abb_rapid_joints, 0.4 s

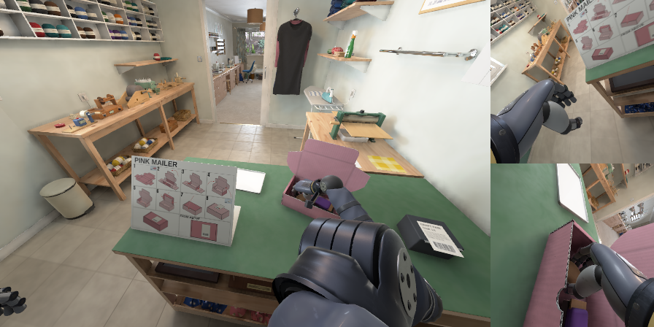R joints -36 31 56 107 51 -62 -30, 265 -638 19, -3 -28 -96, 99 -14 1, 40, tips 14 20 124, 21 75 125, 4 74 126, -13 70 121, -27 71 109. L joints 44 60 -41 125 61 -65 20, 495 191 181, 11 -8 -99, -82 56 -14, 33, tips 15 -23 125, 21 -71 125, 4 -71 125, -13 -71 121, -27 -74 109. Torso joints 737. Base. Head -48 36. Camera 108 -64 614, 54 -60 -59, -74 -67 0
T_ROB_R: MoveAbsJ [-36.4,30.6,55.6,107.2,50.8,-61.7,-30.3], vmax, fine, tool0;
T_ROB_R: g_MoveTo 39.5;
T_ROB_R: Set_thumb [14.5,20.1,124.5];
T_ROB_R: Set_index [20.7,75.5,125.2];
T_ROB_R: Set_middle [4.2,73.7,125.7];
T_ROB_R: Set_ring [-12.6,69.5,121.4];
T_ROB_R: Set_little [-27.1,71.0,109.1];
T_ROB_L: MoveAbsJ [44.2,59.7,-41.1,125.0,61.1,-65.4,20.5], vmax, fine, tool0;
T_ROB_L: g_MoveTo 33.3;
T_ROB_L: Set_thumb [14.9,-22.7,124.7];
T_ROB_L: Set_index [21.1,-70.8,125.4];
T_ROB_L: Set_middle [3.8,-71.4,125.2];
T_ROB_L: Set_ring [-12.6,-71.4,121.4];
T_ROB_L: Set_little [-27.4,-73.8,108.9];
Set_torso [736.6];
Set_base [0.0,0.0,0.0];
Set_head [-48.0,36.1];

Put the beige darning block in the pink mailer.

T_ROB_R: MoveAbsJ [-36.3,30.7,55.4,107.0,50.8,-61.8,-30.3], vmax, fine, tool0;
T_ROB_R: g_MoveTo 52.2;
T_ROB_R: Set_thumb [14.4,12.2,124.4];
T_ROB_R: Set_index [20.6,83.7,125.9];
T_ROB_R: Set_middle [4.3,81.2,125.7];
T_ROB_R: Set_ring [-12.6,81.1,121.4];
T_ROB_R: Set_little [-27.1,82.5,109.1];
T_ROB_L: MoveAbsJ [44.3,59.5,-41.1,125.0,61.1,-65.5,20.5], vmax, fine, tool0;
T_ROB_L: g_MoveTo 33.5;
T_ROB_L: Set_thumb [15.0,-22.5,124.7];
T_ROB_L: Set_index [21.1,-70.2,125.4];
T_ROB_L: Set_ring [-12.6,-70.7,121.4];
T_ROB_L: Set_little [-27.4,-73.3,108.9];
Set_base [-0.1,0.0,0.0];
